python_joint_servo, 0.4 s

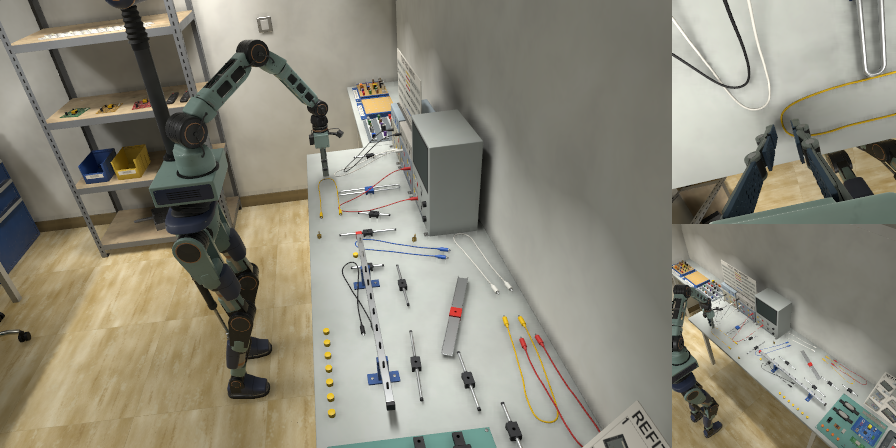R joints -41 56 -7 89 10 36 28, 472 320 49, 0 0 -100, 0 -100 0, 26. Torso joints 444. Base. Camera 496 -1566 994, 0 84 -55, 99 -6 -10
arm.servo_j([-0.715, 0.972, -0.126, 1.558, 0.182, 0.625, 0.492])
arm.gripper.move(0.026)
torso.move(0.444)
base.move(0.000, 0.000, 0.000)

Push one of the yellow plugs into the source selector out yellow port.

arm.servo_j([-0.751, 0.869, -0.190, 1.627, 0.179, 0.656, 0.579])
